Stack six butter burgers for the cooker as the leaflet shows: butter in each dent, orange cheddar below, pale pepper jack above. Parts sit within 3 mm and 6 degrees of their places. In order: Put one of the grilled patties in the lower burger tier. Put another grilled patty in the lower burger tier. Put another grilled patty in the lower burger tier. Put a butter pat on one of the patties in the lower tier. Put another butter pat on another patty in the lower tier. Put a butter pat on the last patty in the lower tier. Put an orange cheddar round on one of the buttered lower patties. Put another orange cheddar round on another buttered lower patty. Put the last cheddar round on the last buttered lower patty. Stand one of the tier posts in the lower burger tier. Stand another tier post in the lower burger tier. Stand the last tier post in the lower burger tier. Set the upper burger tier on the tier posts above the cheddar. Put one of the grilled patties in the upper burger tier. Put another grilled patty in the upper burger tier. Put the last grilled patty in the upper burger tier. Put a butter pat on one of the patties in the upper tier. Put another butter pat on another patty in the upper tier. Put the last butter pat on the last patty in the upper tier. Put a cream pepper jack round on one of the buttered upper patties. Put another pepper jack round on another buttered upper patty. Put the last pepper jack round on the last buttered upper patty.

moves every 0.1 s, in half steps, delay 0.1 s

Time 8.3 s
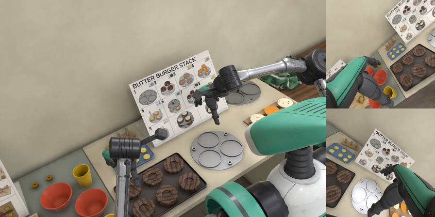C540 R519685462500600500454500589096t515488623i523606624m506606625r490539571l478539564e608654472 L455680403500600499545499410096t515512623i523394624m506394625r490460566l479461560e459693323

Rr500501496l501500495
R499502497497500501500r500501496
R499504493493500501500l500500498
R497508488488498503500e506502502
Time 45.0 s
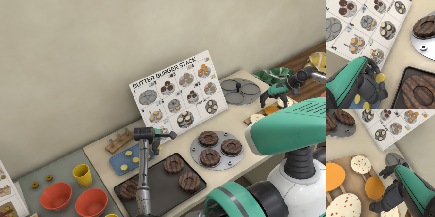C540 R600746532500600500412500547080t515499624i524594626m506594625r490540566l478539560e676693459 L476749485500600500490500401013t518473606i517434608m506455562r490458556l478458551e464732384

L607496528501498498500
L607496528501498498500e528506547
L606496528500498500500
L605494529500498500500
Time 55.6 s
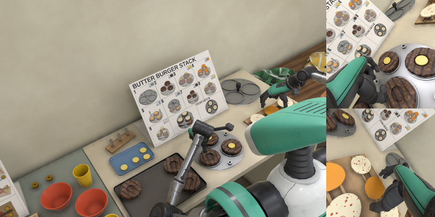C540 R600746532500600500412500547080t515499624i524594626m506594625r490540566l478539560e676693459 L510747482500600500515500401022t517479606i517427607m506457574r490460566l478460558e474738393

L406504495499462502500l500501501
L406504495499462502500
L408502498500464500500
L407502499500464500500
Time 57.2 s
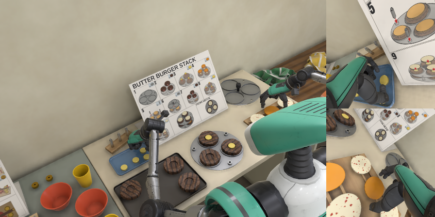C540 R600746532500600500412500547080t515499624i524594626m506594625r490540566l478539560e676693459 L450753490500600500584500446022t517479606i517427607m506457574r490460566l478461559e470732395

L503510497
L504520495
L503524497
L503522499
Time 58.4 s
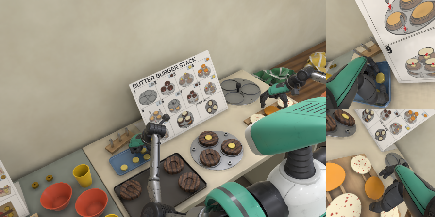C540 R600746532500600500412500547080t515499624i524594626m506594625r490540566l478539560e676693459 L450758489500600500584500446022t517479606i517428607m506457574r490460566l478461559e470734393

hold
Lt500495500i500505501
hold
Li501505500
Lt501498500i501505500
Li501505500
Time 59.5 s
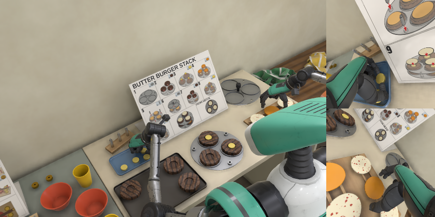C540 R600746532500600500412500547080t515499624i524594626m506594625r490540566l478539560e676693459 L450758489500600500584500446013t517474606i518434607m507457572r490460564l479461557e470734393

L508476497500502500500m500500497r500500497
L522460494500508500500m500500497r500500497l500500498
L546458489500514500500i501507498m500500497r500500497l500500498
L573470481500520500500m500500497l500500498
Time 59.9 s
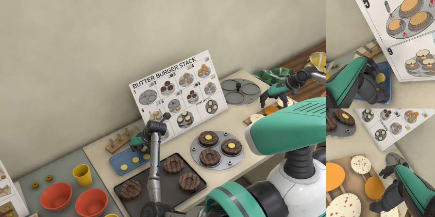C540 R600746532500600500412500547080t515499624i524594626m506594625r490540566l478539560e676693459 L453752488500600500582500442012t517473606i518434607m507457568r490460560l479461555e470733393

L593484475500524500500m500500497r500499497l500499498
L601492473500526500500
L603494472500524500500m500499498l500499499e505514489
L603496472498524499500
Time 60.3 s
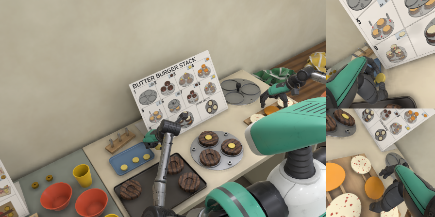C540 R600746532500600500412500547080t515499624i524594626m506594625r490540566l478539560e676693459 L473749483499600500571501429012t517473606i518434608m507457565r490459557l479460552e471737390

L603496472498526499500r500499499l500499499
L603498472499526497500
L603496472499526497500
L602496474498524499500m500499499r499499499
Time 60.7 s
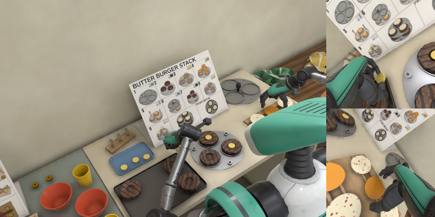C540 R600746532500600500412500547080t515499624i524594626m506594625r490540566l478539560e676693459 L495749477499600500557501418013t517473606i518434608m507456564r490458557l478459551e474740390

L600498475500524500500
L595504475500524500500
L576514480498520499500
L547524487499512497500
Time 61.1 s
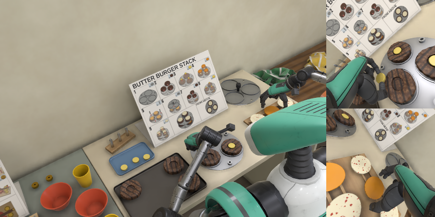C540 R600746532500600500412500547080t515499624i524594626m506594625r490540566l478539560e676693459 L515749472499600500541501409013t517473606i518434608m507455563r490458556l478459551e479743392

L522522494501506498500
hold
L500502500
hold
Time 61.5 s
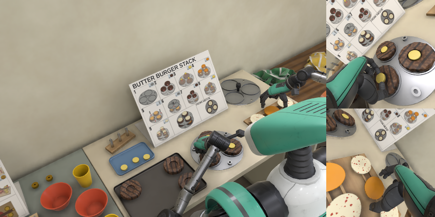C540 R600746532500600500412500547080t515499624i524594626m506594625r490540566l478539560e676693459 L520753471499600500538501407013t517473606i518434608m507455563r490458556l478459551e480745391

hold
R494508498 L503502499t500498499i500504498
R491516496 L504504500t500501500i500501500
R493522497 L503504499i500499500
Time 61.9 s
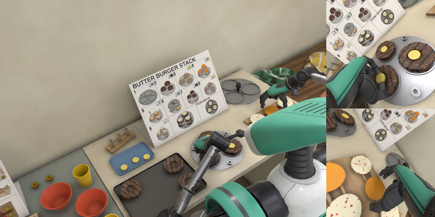C540 R599748532500600501412500547080t515499624i524594626m506594625r490540566l478539560e676694459 L520753471500600500538500407014t518473606i517434608m507455563r490458556l478459551e480745391

R496522498 Lt499502500i500498500
R498516499 L500498500t499502500i500498500
L500496500t500503500i500497500
L500488500t500505500i500495500m500501504r500500503l500501502e495492507
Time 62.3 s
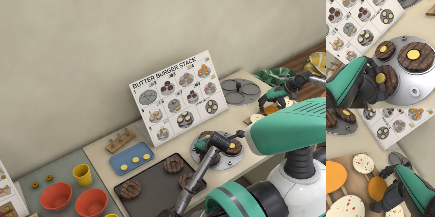C540 R598751532500600500412500547080t515499624i524594626m506594625r490540566l478539560e676694459 L520753471500600500538500407019t517477606i517430608m507455563r490458556l478459551e480745391

L498478499t500503500i499496500m500502507r500501504l501502505
L483468504m500502507r500502507l500501504
L463462506500502500500m500500506
L430466511m500500505r500499503l500500502
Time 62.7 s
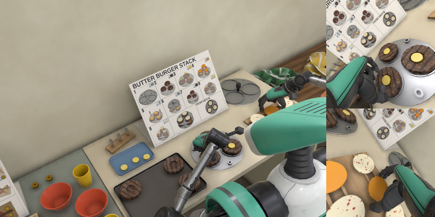C540 R598751532500600500412500547080t515499624i524594626m506594625r490540566l478539560e676694459 L517747471499600500537501407022t517479606i517427608m507457571r490460563l478460556e478742393

L404472516500502500500r500500502
L392476519500502500500r500500502l501500502
L389478520500504500500
L389480520r500500501l500500502
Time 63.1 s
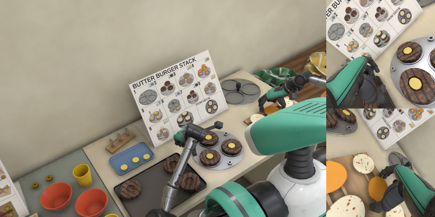C540 R598751532500600500412500547080t515499624i524594626m506594625r490540566l478539560e676694459 L492741476500600500535500406022t517479606i516427608m506457574r490459565l478460558e470737388

L389478520500502500500r500500501l500500501
L388478522500502500500
L389480525502502501500l501501501
L393480531502502501500
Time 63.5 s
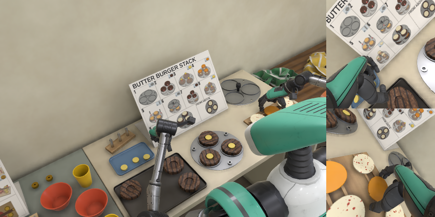C540 R598751532500600500412500547080t515499624i524594626m506594625r490540566l478539560e676694459 L471737480500600500533500406022t517479606i516427608m506457574r490460566l478461559e465732386

L396478536500502500500
L399478544500504500500
L402480552
L405480560502502501500
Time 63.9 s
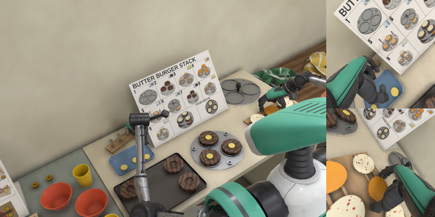C540 R598751532500600501412500547080t515499624i524594626m506594625r490540566l478539560e676694459 L449733489501600499531499405022t517479606i516427608m506457574r490460566l479461560e463724393

L411480562501502503500
L415484562501502503500
L422488560501502503500
L443500547
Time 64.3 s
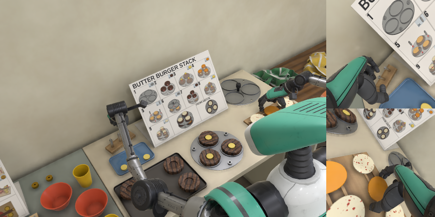C540 R598751532500600501412500547080t515499624i524594626m506594625r490540566l478539560e676694459 L430729502501600499530499404022t517479606i516427608m506457574r490460566l479461560e467709407

L463512530501502503500
L481514514
hold
hold
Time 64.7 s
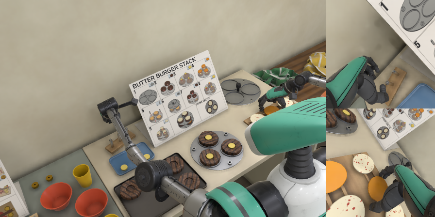C540 R598751532500600500412500547080t515499624i524594626m506594625r490540566l478539560e676694459 L425731506501600499529499404022t517479606i516427608m506457574r490460566l479461560e470702412

hold
hold
hold
L502498501
hold
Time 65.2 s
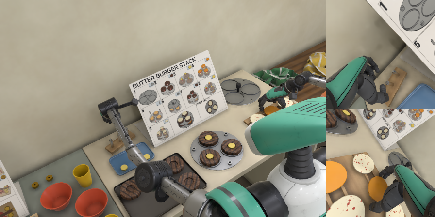C540 R598751532500600500412500547080t515499624i524594626m506594625r490540566l478539560e676694459 L425731506500600500529500404022t517479606i516427608m506457574r490460566l479461560e470703412

L502498501
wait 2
Rt500503500i500499500m500498500
Rt500506500i500496500m500495500
Rt500506500
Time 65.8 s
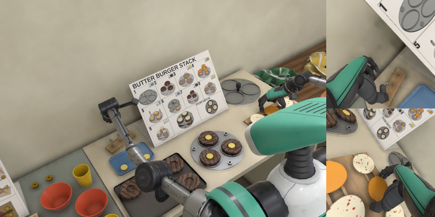C540 R598751532500600500412500547075t515502624i524593626m506592625r490540566l478539560e676694459 L425731506500600500529500404022t517479606i516427608m506457574r490460566l479461560e470703412

Rt500506500i500497500m501495500
Rt500506500i500497500m501495500
Rt500505500i500496500m500495500
Rt500500501m499500500
Ri500496500m500501500
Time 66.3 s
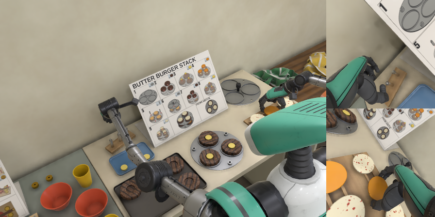C540 R598751532500600500412500547066t515507624i524588626m506587625r490540566l478539560e676694459 L425731506500600500529500404022t517479606i516427608m506457574r490460566l479461560e470703412

Rt500505500i500500499m500498500r500500499l501500499
Rt500507500i500501500r500500497l501501498
R500498500l501500497
R500492500t500504500i500498501r500500497l500500498
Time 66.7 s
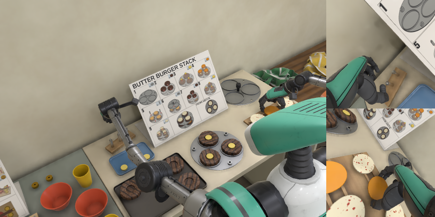C540 R598751532500600500412500547065t515508625i524589625m506588626r490540564l479539558e676694459 L425731506500600500529500404022t517479606i516427608m506457574r490460566l479461560e470703412

R498484499l500500498
R483476495500502500500r500501498
R462472488
R434478481500502500500
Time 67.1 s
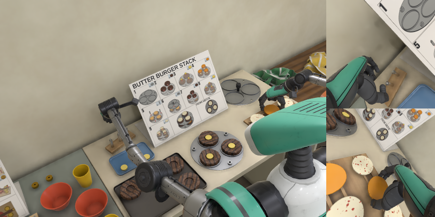C540 R596748531500600500412500548065t515508625i524588626m506588626r490541562l479539556e675694460 L425731506500600500529500404022t517479606i516427608m506457574r490460566l479461560e470703412

R415486475
R403492472500502500500
R400494468500504500500
R401494467e450490540
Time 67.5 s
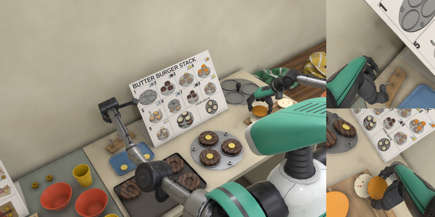C540 R578745526500600500413500549065t515508625i524588626m506588626r490541561l479539556e667694467 L425731506500600500529500404022t517479606i516427608m506457574r490460566l479461560e470703412

R402494465502504501500
R403492463502504501500
R405494457 L500500500
R406494456500502500500
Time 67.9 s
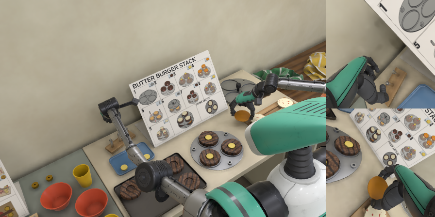C540 R557744518501600500414500551065t515508625i524588626m506588626r490541561l479539556e655692475 L425731506500600500529500404022t517479606i516427608m506457574r490460566l479461560e470703412

R409494454499504502500e437490530
R410494451e434488526
R411494449502504501500e429490524
R415496451e429494520
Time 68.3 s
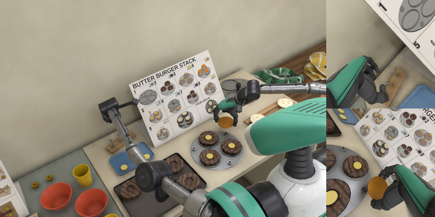C540 R538743508500600500415500553065t515508625i524588626m506588626r490541561l479539556e641690481 L425731507500600499529499404022t517479606i516427608m506457574r490460566l479461560e470703412

R422502454500502500500e428498515
R441510464
R466518479500502500500
R487516490
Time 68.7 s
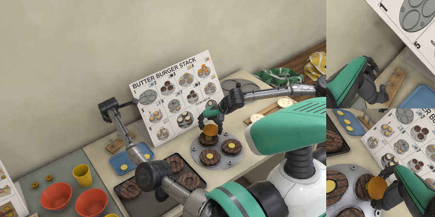C540 R523745499501600500416501555065t515508625i524588626m506588626r490541561l479539556e629691484 L425731506500600500529500404022t517479606i516427608m506457574r490460566l479461560e470702412

R497506497
hold
hold
R498502495
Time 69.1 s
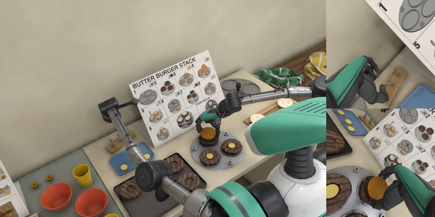C540 R522746498500600500416500555065t515508625i524588626m506588626r490541561l479539556e628691484 L425731506500600500529500404022t517479606i516427608m506457574r490460566l479461560e470702412

R498506490
R499508491
R500508496
R501508498
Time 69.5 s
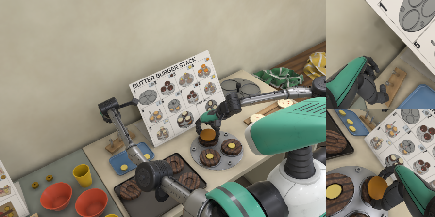C540 R522747497500600500416500555065t515508625i524588626m506588626r490541561l479539556e628692484 L425731506500600500529500404022t517479606i516427608m506457574r490460566l479461560e470702412

hold
R500502500
hold
hold
hold
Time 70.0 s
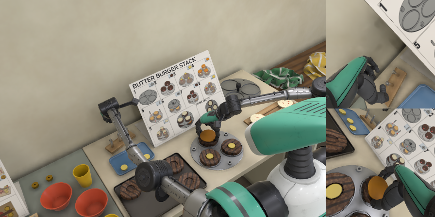C540 R522748497500600500416500555065t515508625i524588626m506588626r490541561l479539556e628692484 L425731506500600500529500404022t517479606i516427608m506457574r490460566l479461560e470702412

Rt501502500i499499500m500498500
R501498498t499500500i500499500m500499500
Rt500499500i500501500m500501500
Rt500498500i500502500m500502500
Rt500498500i500503500m500503500
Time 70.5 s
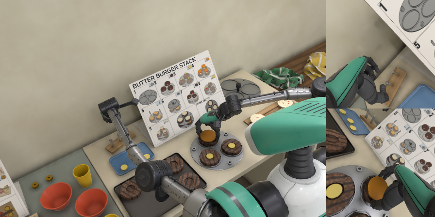C540 R522748497500600500416500555068t515506625i524589626m506589626r490541561l479539556e628692484 L425731506500600500529500404022t517479606i516427608m506457574r490460566l479461560e470702412

R502496501t500497500i500503500m500503500
R502488501t500494500i500504500m500505500r500500502l500500502
R503480499
R512472498
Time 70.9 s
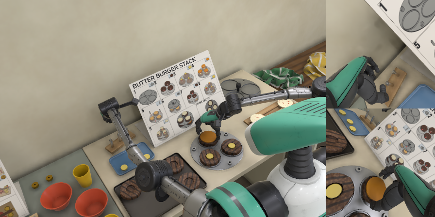C540 R523745497500600500416501555079t515500625i524594626m506594626r490541563l479539557e628691484 L425731507500600500529500404022t517479606i516427608m506457574r490460566l479461560e470702412

R529470499500498500500r500500502l500500502
R558476503500496500500
R584488503500494500500r500500502e584494481
R600496506500492500500r500499501e597496472
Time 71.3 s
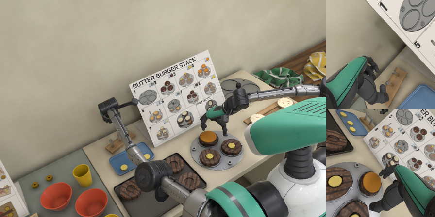C540 R533741497500600500415500553080t515500625i524594626m506595626r490541565l478539559e640690481 L425731506500600500529499404022t517479606i516427608m506457574r490460566l479461560e470702412

R605500503498492499500e601502462
R605500503498492499500l500500501e598506455
R603500503500492500500e594508447
R604502505500492500500e589508440
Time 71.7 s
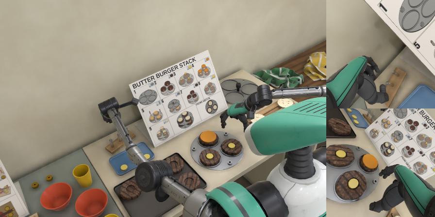C540 R555741498500600501412499548080t515500625i524594626m506595626r490540566l478539560e661691472 L425731506500600499529499404022t517479606i516427608m506457574r490460566l479461560e470703412

R604502505498492499500
R605502503498492499500
R605500503498492499500
R601504504498492499500
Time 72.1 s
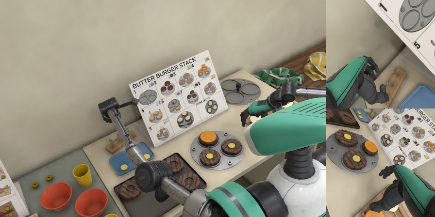C540 R577742499499600501410499543080t515500625i524594626m506595626r490540566l478539560e678693457 L425731507500600500529500404022t517479606i516427608m506457574r490460566l479461560e470703412

R590510503498494499500
R564518503498496499500
R538520503
R518514503501498498500
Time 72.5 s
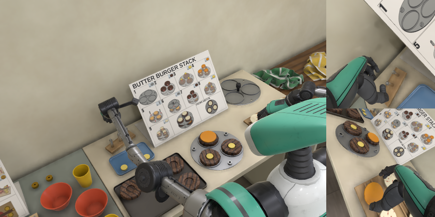C540 R591745500499600500408499540080t515500625i524594626m506595626r490540566l478539560e685694446 L425731506500600500529500404022t517479606i516427608m506457574r490460566l479461560e470703412

R506506501
hold
hold
R501510498t500501500m500498500
R503520499t500504500i500498500m500496500
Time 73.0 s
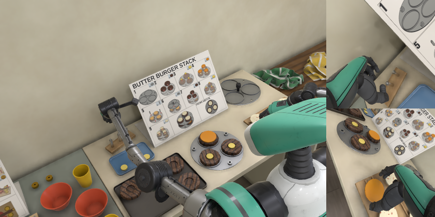C540 R592746500500600501408500539080t515500625i524594626m506595626r490540566l478539560e685694445 L425731506500600500529500404022t517479606i516427608m506457574r490460566l479461560e470703412

R502524501m500496500
R502524501t500503500m500495500
Rt500503500i500498500m500495500
R501504498t500503500m500495500
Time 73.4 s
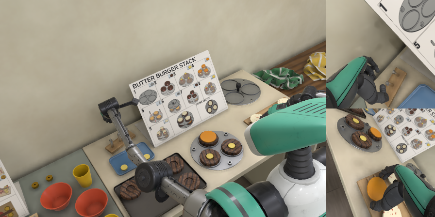C540 R593751500500600500408500539072t515504625i524592626m506589626r490540566l478539560e685694446 L425731507500600500529500404022t517479606i516427608m506457574r490460566l479461560e470703412

Rt500503500i500498500m500495500
Rt500499500i500498500m500500499
hold
Ri500498500
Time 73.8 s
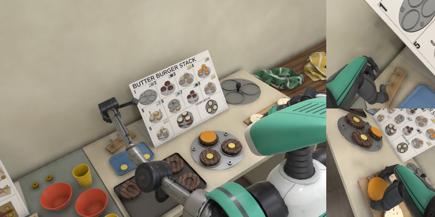C540 R593751500500600500408500539069t515504625i524590626m506587625r490540566l478539560e685694445 L425731506500600500529500404022t517479606i516427608m506457574r490460566l479461560e470703412

Ri500498499
R500498500t500499500i500498500
R500490500i500496500
R494482498i500495500
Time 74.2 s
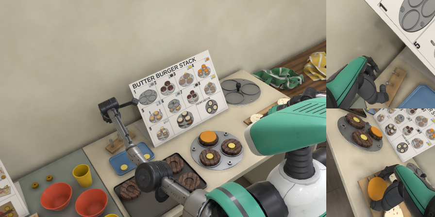C540 R593751500500600500408500539069t515504625i524587626m506587625r490540566l478539560e685694445 L425731506500600500529500404022t517479606i516427608m506457574r490460566l479461560e470703412

R475476492t500499500
R451474481500502500500i500496500
R426480470i500495500
R407486463500504500500t500499500i500495500
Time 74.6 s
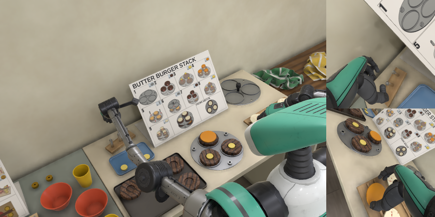C540 R586746497500600500408500540066t515503625i524581626m506587625r490540566l478539560e682694451 L425731506500600500529500404022t517479606i516427608m506457574r490460566l479461560e470703412

R398492459500504500500i500495500e446492570
R396494458500504500500t500499500i500495500e436490573
R396494458t500499500i500495500e423488574
R399494457500504500500i500495500e416490571
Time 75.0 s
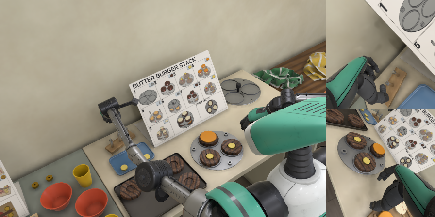C540 R562744487501600500409501542064t515502625i524574626m506587625r490540566l478539560e668692467 L425731506500600500529500404022t517479606i516427608m506457574r490460566l479461560e471702412

R398494459501504503500t500499500i500495500e410492564
R396494458501504503500i500494500
R396494458t500499500i500494500
R399494457500504500500t500499500i500494500
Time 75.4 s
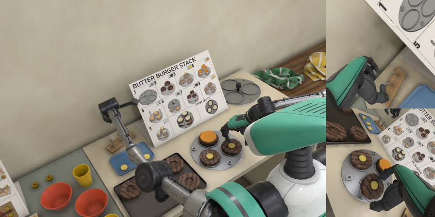C540 R543743480500600500411500545061t515501625i524568626m506587625r490540566l478539560e647691479 L425731507500600500529500404022t517479606i516427608m506457574r490460566l479461560e470703412

R404498459i500494500e390494529
R412504462502504501500t500498500i500494500e396496519
R437516473i500494500e426504510
R465524485i500494500e459512504
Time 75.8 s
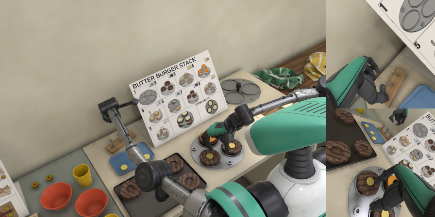C540 R523744471501600500412501547059t515500625i524560626m506587625r490540566l478539560e626690484 L425731506500600500529500404022t517479606i516427608m506457574r490460566l479461560e470703412

R487516495t500499500i500494500
R499506497499500502500t500498500i500494500
Rt500501500i500498499m500499500
Rt501504500i499498498m500497500r500501498l501500498
